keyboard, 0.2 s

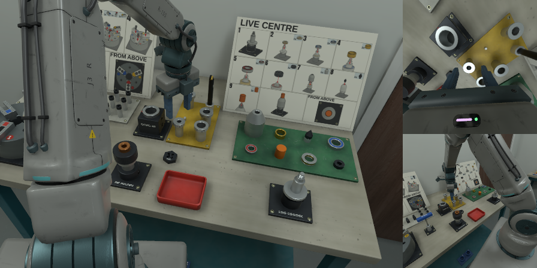R -44 534 669, 0 100 0, 74 0 67, 54. Base. Camera 635, 3 68 73, 100 -4 0

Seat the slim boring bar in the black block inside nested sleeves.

> d37 f2 s11 e5
